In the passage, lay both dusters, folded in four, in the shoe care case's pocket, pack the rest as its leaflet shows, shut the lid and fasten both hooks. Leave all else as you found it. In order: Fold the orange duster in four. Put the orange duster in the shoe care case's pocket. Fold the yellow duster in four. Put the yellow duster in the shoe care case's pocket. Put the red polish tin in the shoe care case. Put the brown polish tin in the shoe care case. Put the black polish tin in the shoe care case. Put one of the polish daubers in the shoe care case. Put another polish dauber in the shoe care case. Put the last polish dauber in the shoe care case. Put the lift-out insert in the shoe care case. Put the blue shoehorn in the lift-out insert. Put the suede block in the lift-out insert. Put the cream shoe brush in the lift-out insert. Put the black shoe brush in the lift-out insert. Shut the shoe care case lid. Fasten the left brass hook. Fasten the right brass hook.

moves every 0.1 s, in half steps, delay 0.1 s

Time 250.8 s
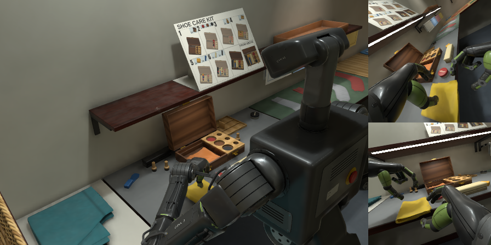C529 R528722506414549515491456589050t515514624i524579625m506579625r490540566l479539559e644691483 L504707508510593534471536411050t515486624i523420626m506421625r490460566l479461560e472681401

R494504501527486483500 L498508468518476497500
R493504499527486483500 L499516469517478498500
R493506499527486483500 L499520469517476498500
R494508501527486483500 L501518470518476499500
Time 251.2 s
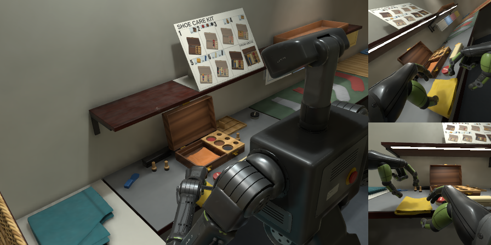C529 R527724506420557517475442577050t515514624i524579625m506579625r490540566l479539559e643690487 L504710502506588548488548413050t515486624i523420626m506421625r490460566l479461560e481689387

R493506502527486483500 L502520468517476501500
R492506501527486483500 L501520470517476501500
R493506499527486483500 L501520470517476501500
R492506501525486484500 L500520472517478501500
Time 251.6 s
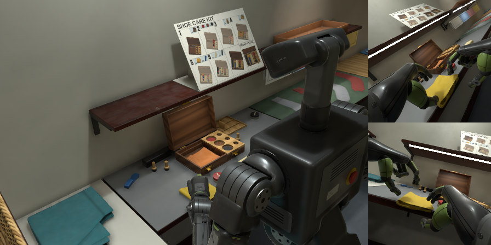C529 R525726507426564521458432561050t515514624i524579625m506579625r490540566l479539559e642689490 L503714496496580560503560420050t515486624i523420626m506421625r490460566l479461560e500696374

R492506501522488485500 L500524477514480501500
R490506503521490486500 L501528486510484500500
R490504503519490489500 L501532496507488501500
R489504501515492491500 L502534501504492501500
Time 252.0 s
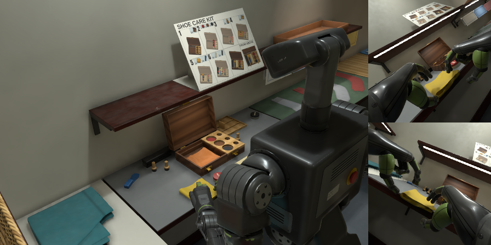C529 R523728508432568526446429544050t515514624i524579625m506579625r490540566l479539559e641688493 L503719492488574566514567427050t515486624i523420626m506421625r490460566l479461560e520698368

R488504503513492490500 L502534504504492501500
R488504503513492490500e489496517 L501532506504492501500
R489502504512494492500 L499526507504494501500
R488500506509496495500 L498518509502496501500
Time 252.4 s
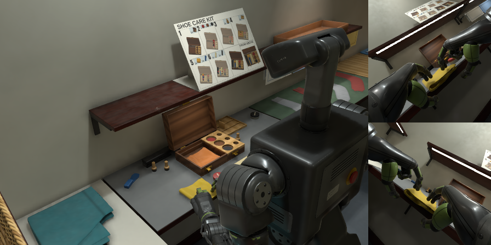C529 R521729509435570529438429533050t515514624i524579625m506579625r490540566l479539559e639688496 L503726493483571568517570431050t515486624i523420626m506421625r490460566l479461560e529699370

R485500506 L496510512
R482498506501498498500 L492502517
R482496506 L492496517
R484496508 L493496515
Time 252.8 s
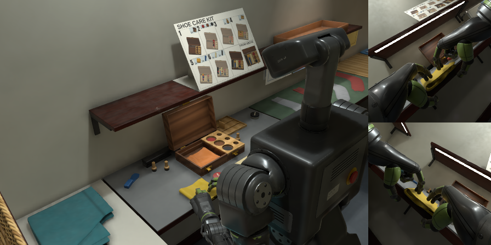C529 R518729510436571530436429530050t515514624i524579625m506579625r490540566l479539559e636688497 L502728496482571568518571431050t515486624i523420626m506421625r490460566l479461560e531700374

R488496506 L496498512
R492498504 L497498507
hold
R498498499 L500498500
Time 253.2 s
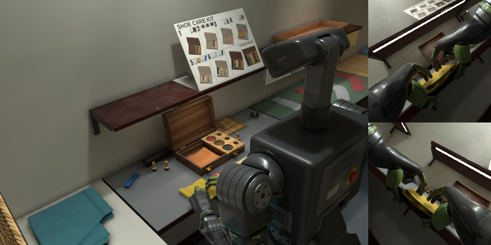C529 R515729512436571530436430530050t515514624i524579625m506579625r490540566l479539559e634689498 L501728499482571568518570431050t515486624i523420626m506421625r490460566l479461560e529701377

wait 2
Rt500506500i500495500m500495500 Lt500494500i500505500m500505500
R500496500 L500496497
Ri500495500m500495500 L500494497i500506500m500505500
R502496501t500504500i500495500m500496500 L498494496t500496500i500506500m500505500
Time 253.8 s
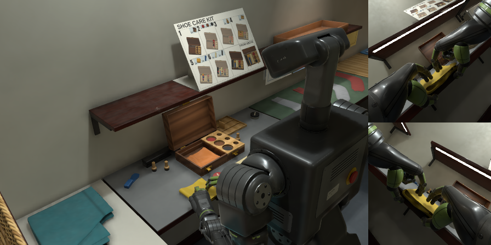C529 R515729512436571530436429530041t515519624i524575625m506575625r490540566l479539559e634689498 L501728499482571568518570431041t515481624i523425626m506425625r490460566l479461560e529701377

R503496500t500503500i500496500m500496500 Li500506500m500505500
R501496498t500503500i500496500m500496500 L500496497t500497500i500506500m500505500
R501496498t500503500i500496500m500496500 L501496496t500496500i500506500m500505500
R503494500t500504500i500496500m500496500 L501496496i500506500m500505500
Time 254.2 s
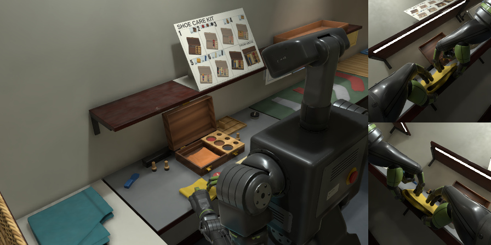C529 R516728512436571530436429530032t515522624i524570625m506570625r490540566l479539559e634689498 L501727498482571568518570431031t516477624i523432626m506431625r490460566l479461560e529700376

R504494498i500496500m500496500 L499496494t499496500i500506500m500505500
R502496497t500504500i500496500m500496500 L499494494t499496500i500506500m500505500
R502496497t500504500i500496500m500496500 L501494496t500496500i500506500m500505500
R502494497t500504500i500495500m500496500 L501494496t500495500i500506500m500506500
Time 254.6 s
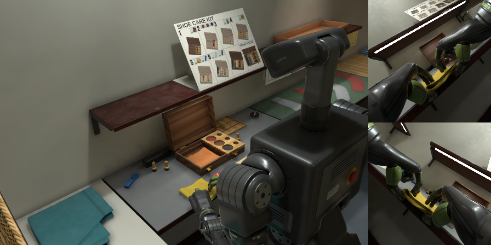C529 R516728512436571530436429530023t515527624i524564625m506565625r490540566l479539559e635688498 L501726497482571568518570431019t515473624i523440626m506438626r490460566l479461560e529700375

Rt500504500i500495500m500495500 Lt500495500i500507500m500506500
R501496498t500504500i500495500m500495500 Lt500495500i500507500m500506500
R503496500t500504500i500495500m500495500 L498496499t500495500i500507499m500506500
Rt500504500i500495500m500495500 L498496496t500495500i500507498m500506500
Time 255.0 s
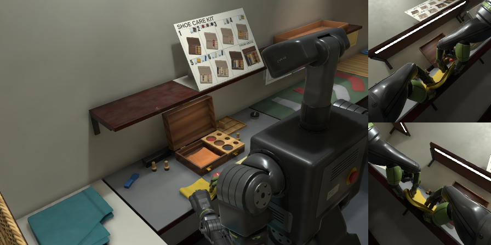C529 R517727511436571530436429530013t515531624i524558625m506559625r490540566l479539559e635688498 L501726497482571568518570431006t515467624i524447626m506445626r490460566l479461560e529700375

R502496501t500505500i500495500m500495500 Lt500495500m500506499
Rt499499500i500495500m500495500 L500498497t500494500m500507499
Ri500495500m500495500 Lt500492499
Ri500494499m500495500 L498498499t500491498i498504499m499504498
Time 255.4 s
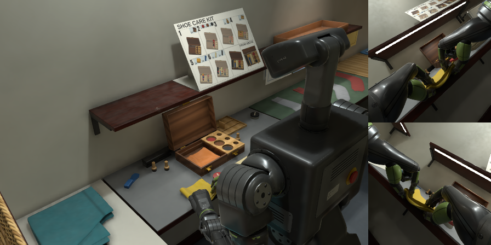C529 R517727512436571530436430530005t516532625i524552626m506553625r490540566l479539559e636688499 L501725497482571568518570431001t515466626i525450626m507449627r490460566l479461560e529700374

Rm500495500 Lt501483494i497508497m499509495r500499498l500499498
Rt500506499i499497499m500499499 Lt502476491i496512495m498512493r500500497l501500497
Rt500511498i498497499m500498498r500500497l500500498 Lt502474490i496512495m498513493r500500497l501500497
Lr500500497l501499497
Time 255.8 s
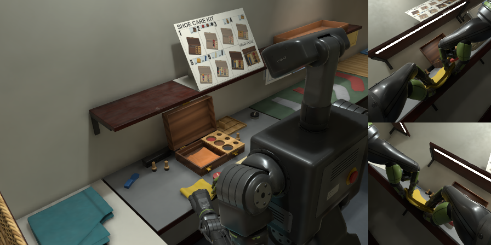C529 R517726512436571530436429530002t515532625i524549625m506549625r490540566l479539559e636688499 L501725497482571568518570431000t515465626i525451625m504450626r490460564l479461557e529700374

Ri499496499m499497499r500500497l501500497 Lr500500497l501500498
Rt500510497i499495498r500500497 Lr500500497l500500498
Rr500500497l500501498 Lr500500497l500500498
R498496499m500496498 L498498499l500500498
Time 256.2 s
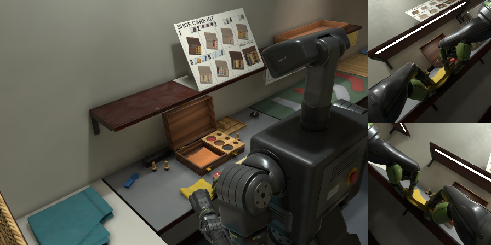C529 R517726512436571530436429530001t515533625i524549625m506549625r490540562l479539556e636688499 L501725497482571568518571431000t515465626i525451625m504450626r490460560l479461554e529700375

R497494500r500501498l500501499 L498496499r500499497l500499498
R497488500 L497490500
R496482502 L496482502l500499499
R495474506 L496474505r499499499l500499499
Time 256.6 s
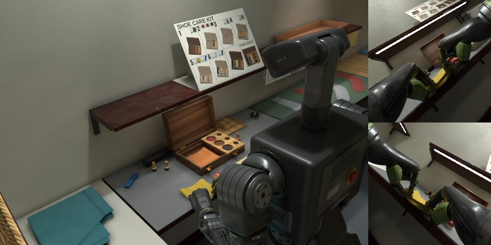C529 R517725512436571530436430530001t515533625i524549625m506549625r490541560l479540555e636688499 L500724497482571568518570431000t515465626i525452625m505451626r490459557l479460552e529700375

R495468506r499500500 L495468506
R492462507t500511497i498495498r499501499l500500499 L492462507r500499499l500499499
R491458508r500501498l500501498 L491458508r500498499
R491456508500500497500 L490454510498500499500
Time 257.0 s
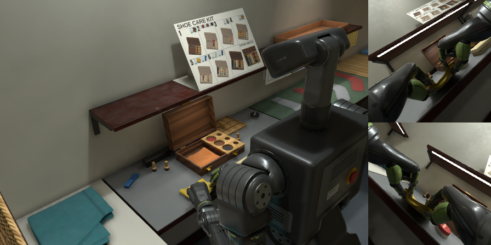C529 R515718513436571530436429530000t515534625i524549625m506549625r490541560l478540554e636686502 L499717499482571568518570431000t515465626i525452625m505451626r490458556l478458551e527700375

R491454508r500501498l500501498 L488454511
R490452510r500501498e491478534 L490452510
R491448508498500499500 L491448511498500499500
R493444509500500497500l500500499 L491444511
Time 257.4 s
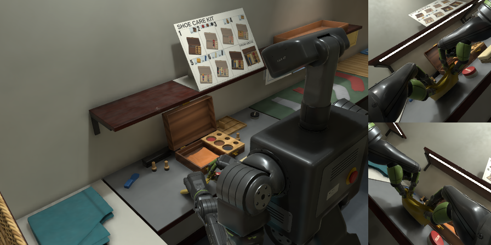C529 R513708516437572530435430531000t515534625i524549625m506550625r490543557l478542552e634682508 L497707501482572567518569430000t515465626i525452625m505451626r490457556l478458551e523701378

R494444508 L490442510497500500500
R491442508500500497500r499501499 L491440508e466502524
R491442508 L491440508e448498523
R492444507500500497500 L491444508498500499500e440494524
